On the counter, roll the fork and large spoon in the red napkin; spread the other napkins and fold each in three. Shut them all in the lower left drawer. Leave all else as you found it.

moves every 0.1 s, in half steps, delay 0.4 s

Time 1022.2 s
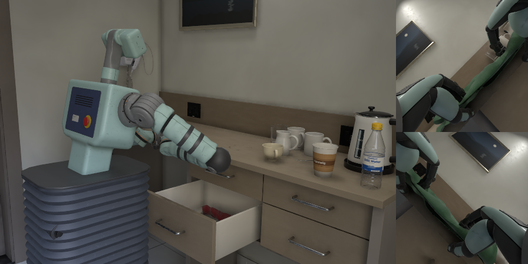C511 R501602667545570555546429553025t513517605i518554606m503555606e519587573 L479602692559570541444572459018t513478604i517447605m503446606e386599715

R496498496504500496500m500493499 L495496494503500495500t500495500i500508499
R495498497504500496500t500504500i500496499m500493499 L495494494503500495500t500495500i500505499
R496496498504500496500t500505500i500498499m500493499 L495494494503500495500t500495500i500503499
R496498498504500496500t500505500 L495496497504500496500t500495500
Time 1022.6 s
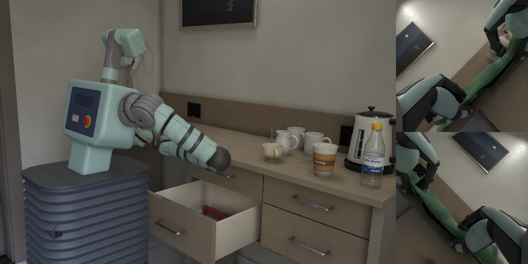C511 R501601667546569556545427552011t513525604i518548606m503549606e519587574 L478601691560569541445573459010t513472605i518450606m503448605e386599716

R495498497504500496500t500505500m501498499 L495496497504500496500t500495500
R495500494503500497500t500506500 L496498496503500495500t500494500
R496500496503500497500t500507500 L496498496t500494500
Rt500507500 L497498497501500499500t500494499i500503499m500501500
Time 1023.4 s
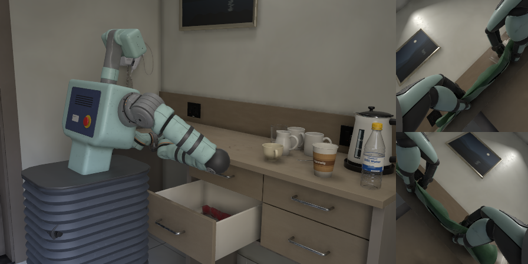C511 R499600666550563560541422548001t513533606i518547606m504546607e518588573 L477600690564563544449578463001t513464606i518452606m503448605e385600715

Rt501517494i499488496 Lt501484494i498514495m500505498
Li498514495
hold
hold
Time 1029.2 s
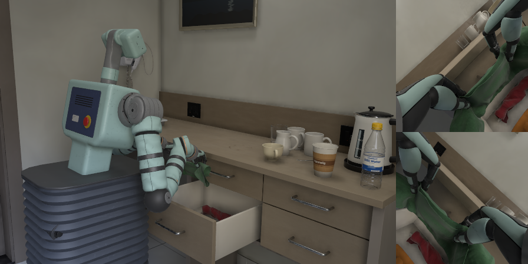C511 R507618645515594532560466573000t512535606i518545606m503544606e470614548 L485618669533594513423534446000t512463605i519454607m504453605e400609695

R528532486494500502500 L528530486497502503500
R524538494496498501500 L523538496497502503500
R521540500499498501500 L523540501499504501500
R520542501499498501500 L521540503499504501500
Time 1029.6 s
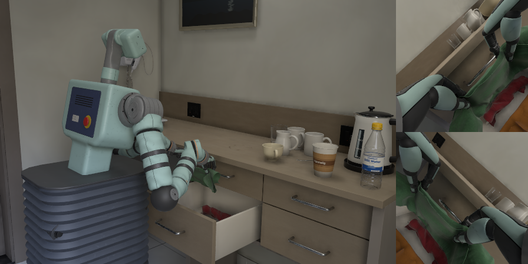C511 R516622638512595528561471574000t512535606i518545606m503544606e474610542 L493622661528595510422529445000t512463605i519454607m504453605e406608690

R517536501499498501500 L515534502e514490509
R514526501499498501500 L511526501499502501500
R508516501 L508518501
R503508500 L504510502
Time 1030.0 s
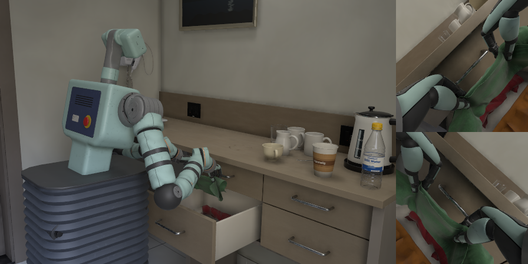C511 R522632636509596525560474576000t512535606i518545606m503544606e478608540 L500632660526596508420526446000t512463605i519454607m504453605e411606689

R500502500
hold
hold
hold
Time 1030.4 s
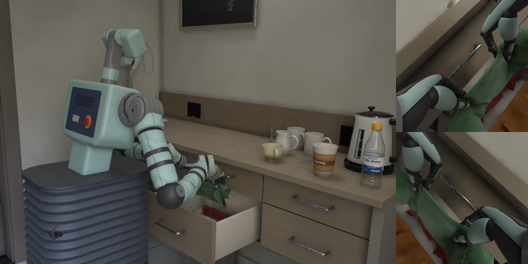C511 R525638636508597525560476577000t512535606i518545606m503544606e479608540 L503638660525597506419524447000t512463605i519454607m504453605e413605690

hold
R496496501
hold
hold
R499496501500498500500
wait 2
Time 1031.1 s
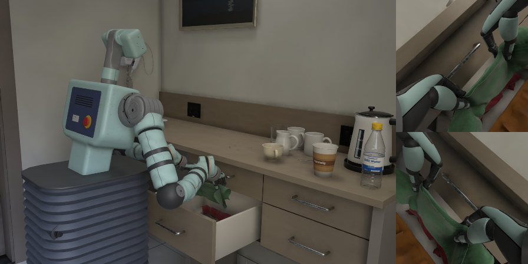C511 R525639636508597525560476576000t512535606i518545606m503544606e479608540 L503638660525597506419525447000t512463605i519454607m504453605e413605690

hold
Re520486493
Re554462479
Re574446475
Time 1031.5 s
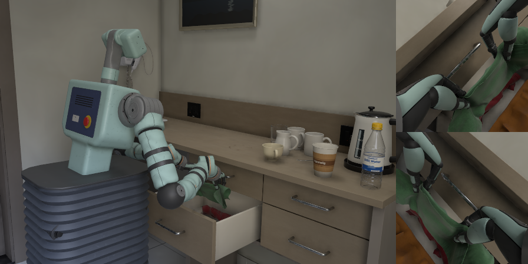C511 R525639636508597525559476577000t512535606i518545606m503544606e479608540 L503638660525597506419525447000t512463605i519454607m504453605e413605690

Re579438481 L499498499
Re576434489
Re572434497
Re562440504
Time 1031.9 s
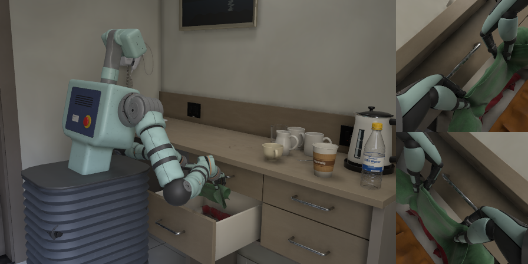C511 R525639636508597525559476577000t512535606i518545606m503544606e489601536 L503638660525597506419525447000t512463605i519454607m504453605e413605690

Re538464506
hold
hold
hold
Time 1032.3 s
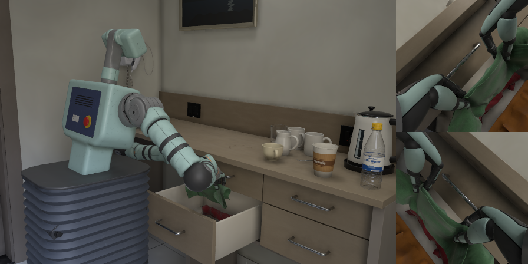C511 R525639636508597525559475577000t512535606i518545606m503544606e501590535 L503638660525597506419525447000t512463605i519454607m504453605e413605690

hold
R499500501 L499500501500502500500
R500504500 L500504503500504500500
R503508503500496497500 L502508506500506500500
R505514506500494497500 L505514506501508499500
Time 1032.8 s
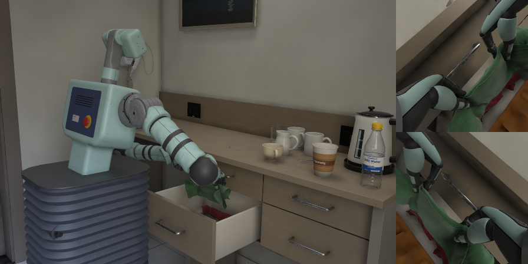C511 R525638636508597525559476577000t512535606i518545606m503544606e505586535 L503638660525597506419525447000t512463605i519454607m504453605e413605690

R507520507500494497500 L508522509501510499500
R508526509500492497500 L509528513501512499500
R512532511500490497500 L512532513503514497500
R513536512502488496500 L512536513503516497500e513482518
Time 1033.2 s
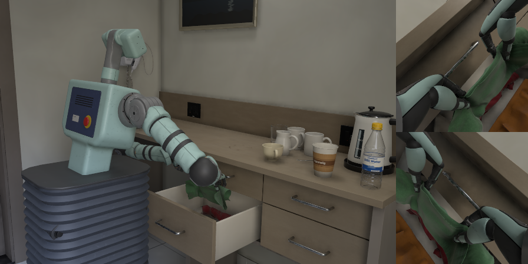C511 R526641637508596525557475578000t512535606i518545606m503544606e505587536 L504641661526597506417525451000t512463605i519454607m504453605e413604692

R513536512502488496500 L513536515503516500500e514480519
R513534512500488497500 L513534515503516500500e515484514
R513530512500490497500 L513530515501514499500e512486508
R513528512500490497500 L512526516500512497500
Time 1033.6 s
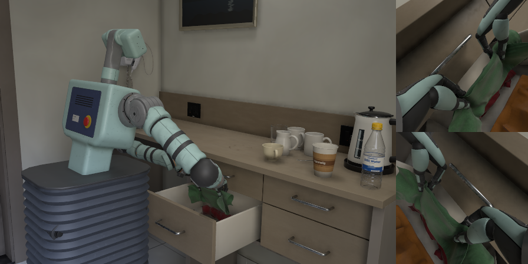C511 R529649640508596526550473582000t512535606i518545606m503544606e506589539 L507649663527596505412527460000t512463605i519454607m504453605e415601696

R513526512501490499500 L512524513500512497500
R513524512501492499500 L512526513499512499500
R512522511501492499500 L511524512500510500500
R509520510500492500500 L508520512500508500500
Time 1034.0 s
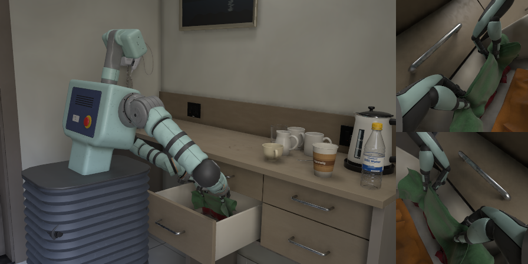C511 R533657643508596527542472586000t512535606i518545606m503544606e508590545 L511657667528596504409528470000t512463605i520454607m504453605e417598698

R507518507 L505518509
R505516506500498500500 L504518507500502500500
R503516503499498501500 L503516503500502500500
R503516503497498500500 L501516501500502503500
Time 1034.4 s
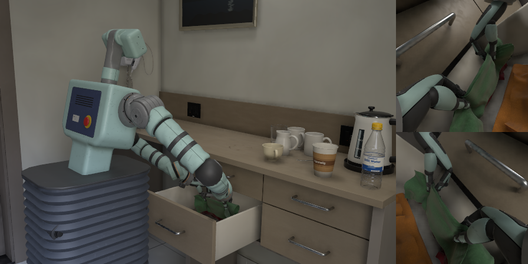C511 R536663645506596529537471588000t512535606i518545606m503544606e511591550 L514663669529596501407528478000t512463605i520454607m504453605e419597697

R497514500496500501500 L497516500498500504500
R493514495496502501500 L495514497498498504500
R491514492494504502500 L490512495500498506500
R488512492494504502500 L488512492498496507500
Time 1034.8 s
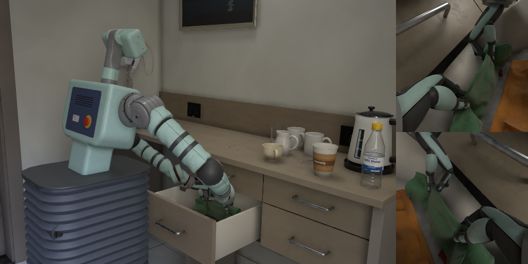C511 R537668646505596528535472589000t512535606i518545606m503544606e511592554 L515668671528596501406527479000t512463605i520454607m504453605e421597694

R488512492493504501500 L488512489498496507500e509498489
R488512489491504502500 L488510489500496506500
R487510488493506504500 L488508489498494507500
R487508488494508502500 L485510489498490507500
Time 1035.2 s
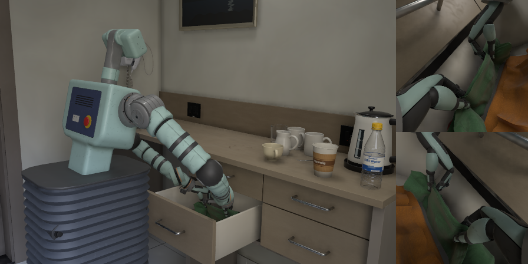C511 R536671645504597524538476589000t512535606i518545606m503544606e511593554 L514671670524597500405524478000t512463605i520454607m504453605e422598692

R485506489494508502500 L484508488500490506500
R485506489494506502500 L485506486498490504500
R485508489496508501500 L484508488497490505500
R485506489496510501500 L485508489498490507500
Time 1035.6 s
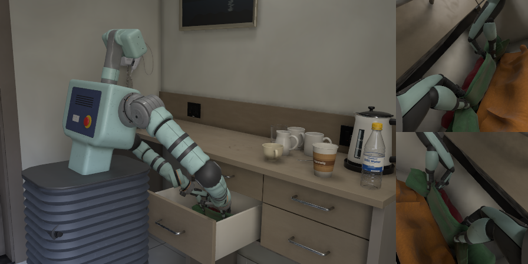C511 R533674643503598519542481589000t512535606i518545606m503544606e509594554 L511674667519598500405518473000t512463605i520454607m504453605e422598690

R484506488494510502500 L485504486498488504500
R484504488494510502500 L485504486498488504500
R485504486497510503500 L485504489498488504500
R487502488499510501500e490506495 L485502489498490504500
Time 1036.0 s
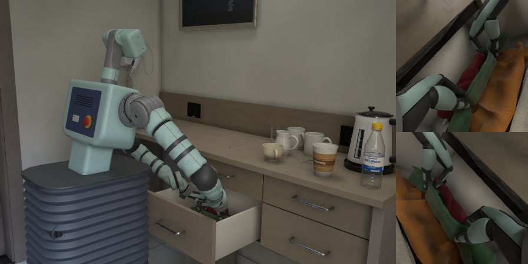C511 R530677640503599515548486587000t512535606i518545606m503544606e506597553 L508677664515599500407514465000t512463605i520454607m504453605e421601687

R486500491497508500500e495504497 L488500489500492503500
R492500494497506500500e493506498 L492500494499494501500
R495500497e494504500 L495500497499496501500
R496498498499502501500e499502501 L496498498
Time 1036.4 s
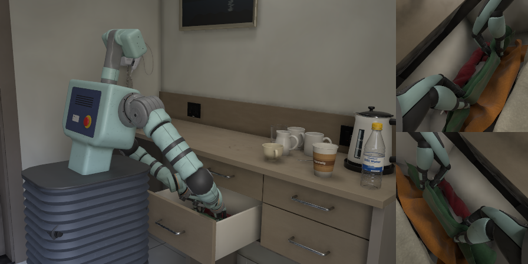C511 R527678637501599512554489583000t512535606i518545606m503544606e503599550 L505678662511599499410510457000t512462605i520454607m504453605e420603683

L496496498500498500500
hold
R497496500
hold
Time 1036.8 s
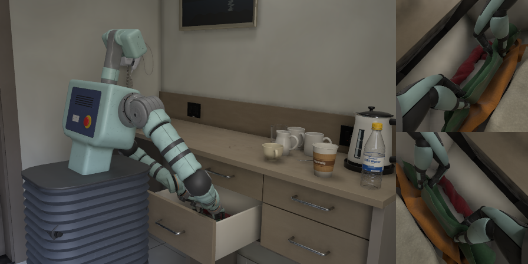C511 R526679636502599510558491581000t512535606i518545606m503544606e501600549 L504679660510599499412508453000t512462605i520454607m504453605e419604682

Lt502485495
Rt501507497i499498498m500501499 Lt501495498i498505498m500497500
R499496499t501489500i499513500m500515500 L497496500t500513501i499489500m500486501
R496496498t501478500i499524500m500524500 L496496498t501524500i499480499m500481500
R495494497499500501500t501474499i500522499 L495496497t502524499i499480499m500485500
R495494497t500481499i500514499m500514499 L495494497499500501500t500521499i499484499m500488500
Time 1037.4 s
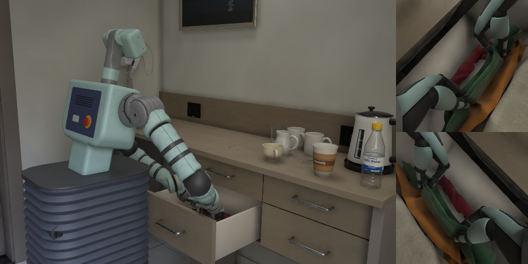C511 R525679636501600510558491581000t512535606i518545606m503544606e501600549 L503679660510599499412508453000t512462605i520454607m504453605e419604681

L496494498t500511499i499493499m500494500
R496496498499500501500 L496496498500498503500
R495494497t500499500 L495496497
R496494496 L495494497
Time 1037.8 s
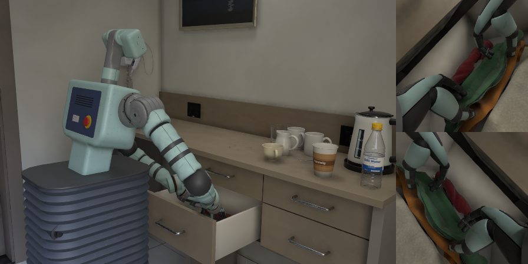C511 R525679635500600509558492581042t513513605i518567605m503567606e501600549 L503679659509600499412508453038t513485605i518434606m504435605e419604682

R496494496 L495494497
R495494497497500500500 L495496497499500501500
L496496498
R496496498 L496496498
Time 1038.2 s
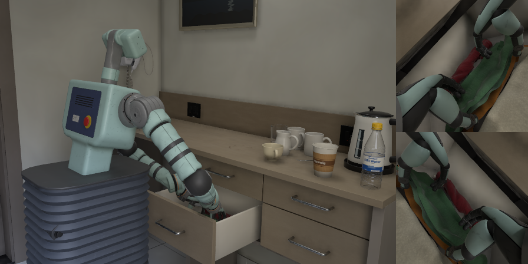C511 R524678635500600509558493581047t513509605i518569605m503569605e501599548 L502678659508600499413506452046t513490605i517431605m504431605e418605682

L496496498500498500500
hold
hold
hold
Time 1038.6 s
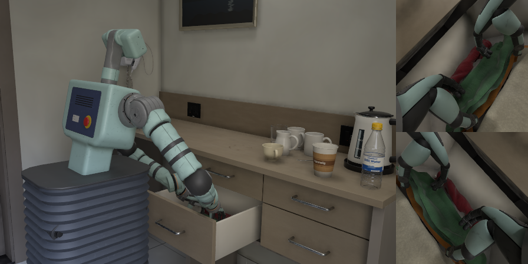C511 R524678634500600507558494581047t513510605i518569605m503569605e501599548 L501678658507600498413505452046t513490605i517431605m504431605e418605682

R497492500 L497492500e505494506
R497488497 L496488498
R496482496 L494482500
R496476496 L493476498
R496474496 L493472498
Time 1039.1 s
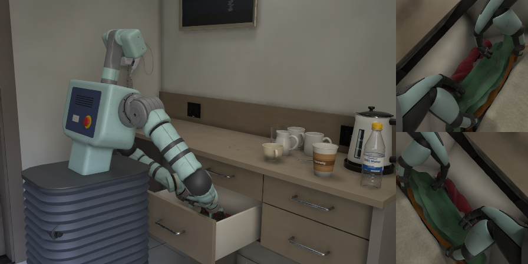C511 R523678634500600507558494581047t513510605i518569605m503569605e501599548 L501678658507600498413505451046t513490605i517431605m504431605e418605682

R495474494499500501500 L493472498
R495468494 L492468497
R496460496 L493462498499500501500
R494454500 L494456500
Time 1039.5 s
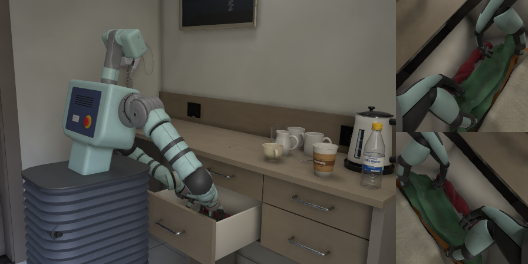C511 R523675633500600507558494581047t513510605i518569605m503569605e502598546 L500675658507600498413505451046t513490605i517431605m504431605e417605684

R494452500 L496452498e499494514
R494450500 L494450500500498500500e501494513
R494450500499500501500 L494450500
R496452498 L495452497
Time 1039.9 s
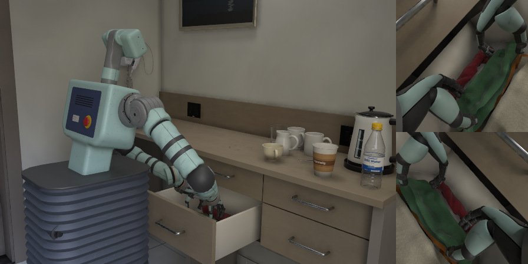C511 R522668632499600507558495581047t513510605i518569605m503569605e504594543 L499668658507600497413505451046t513490605i517431605m504431605e415605687

R496454498 L496454498500498503500
R497462500 L496464501
R496476501 L497476500500500500500
R496486501 L497486500
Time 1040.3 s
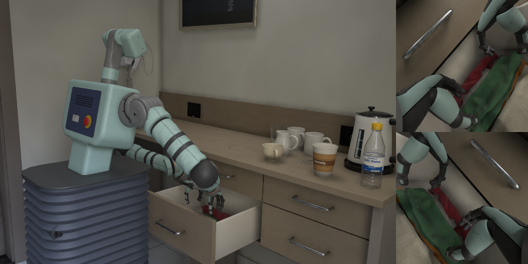C511 R522658632499600506558496581047t513510605i518569605m503569605e506589540 L498658657507600497413504450046t513490605i517431605m504431605e414605690

hold
hold
hold
R499492499t500494500i500506500m500505500e510490502 L497494500t500505500i500495500m500495500
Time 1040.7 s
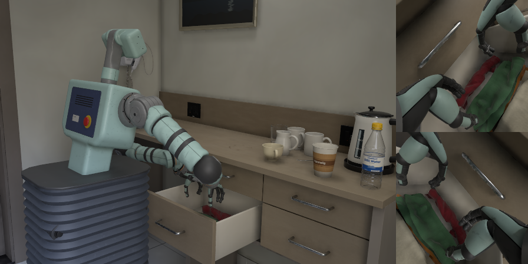C511 R521650632498600506558496581047t513510605i518569605m503569605e508585539 L498650657505600497414503450046t513490605i517431605m504431605e413605690

R499484496t500489500i500511500m500511500e513484499 L494488500t500511500i500489500m500489500
R496470493t500484499i500516500m500516500e510480494 L489478499500498500500t500516500i500484500m500484500e498498507
R494456490t500484498i500513499m501516500e509474489 L484470500t500517498i500485499m500483500
R492444485i500508500 L482464500500498500500t500511498
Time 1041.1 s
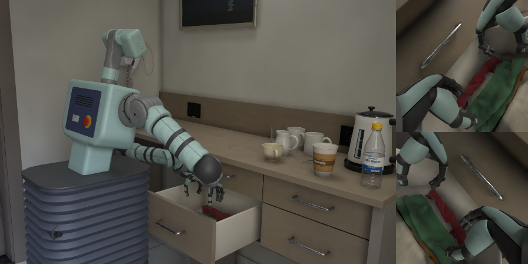C511 R521650632498600506558496581047t513510605i518569605m503569605e509585539 L498650657506600497414503450046t513490605i517431605m504431605e413605690

R493436483t500494499i500505499 L480462499500498500500i500495499
R489440475500496500500m500502500 L479462500
R485452465499494499500 L479464500500498500500
R482466452500492497500 L479464503
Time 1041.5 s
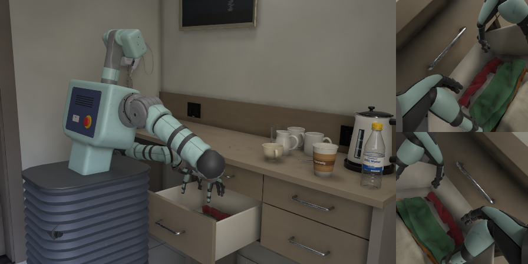C511 R520643630498600506558496581080t513493604i518585605m503586605e511580537 L496645657506600497414503449081t513507604i518414605m504414606e412605691

R478482439502488496500 L476466506500498500500
R476490433502486496500 L473470505500496500500e486504502
R474490432502484496500 L470474508
R474490432500484494500 L468476509
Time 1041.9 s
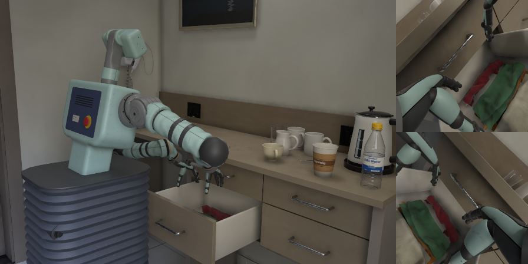C511 R518631623499600506556495583081t513489603i518589604m504590605e513569531 L491637657506600497415503448081t513510603i518410604m503410605e410607691

R474492435500486494500 L468478512
R470494436502486496500 L465480515500498500500
R465500437503486497500 L464482513
R461508438504488499500 L464482513501498501500
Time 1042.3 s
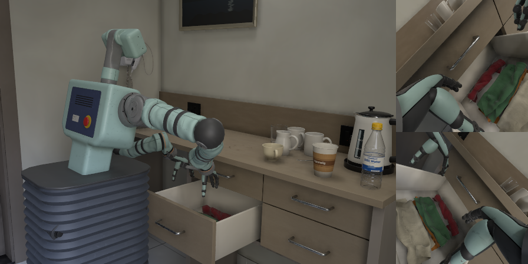C511 R513629607502600508544492589081t513489603i518589604m504590605e507548519 L485631659506600497416503446081t513510603i518411604m503410605e404609691

R458512438504490499500 L464482516e476506506
R457514439504490496500 L464482516501498499500e475504508
R458514441504490496500 L462482515e473506505
R459516445504490499500 L467484514500498500500e477506501
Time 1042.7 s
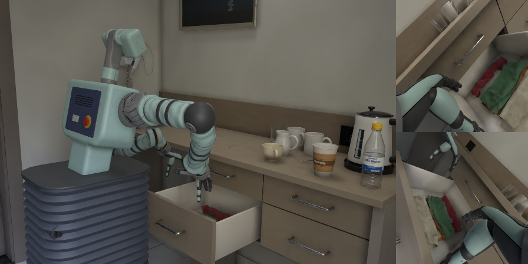C511 R506629593504599511535488593081t513489603i518589604m504590605e497539512 L477627663506600497416503445081t513510603i518411604m503410605e398611691

R462522451507492499500 L472486511
R470538463510496496500 L480490507
R477552475513500497500 L486492505
R484562485513504497500
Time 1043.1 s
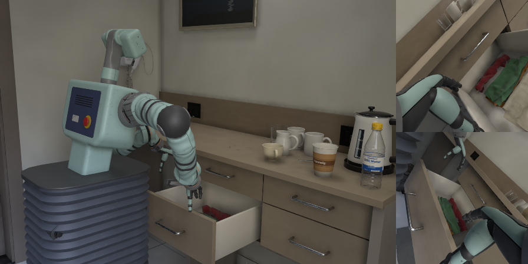C511 R497633580505599515527484595081t513489603i518589604m504590605e479541501 L469624666506600497417504444081t513510603i518411604m503410605e392613693

R488562492513506497500
R492554499511504498500
R496544501510504496500e453564520
R499528501506504498500e468542515
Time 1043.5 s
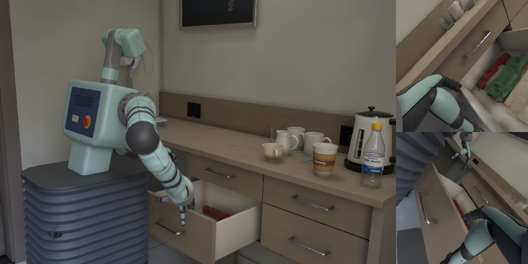C511 R492644574508597525526474593081t513489603i518589604m504590605e459556498 L466622667506600497417504444081t513510603i518411604m503410605e389613693

R499514501504502499500
R499506501
hold
hold
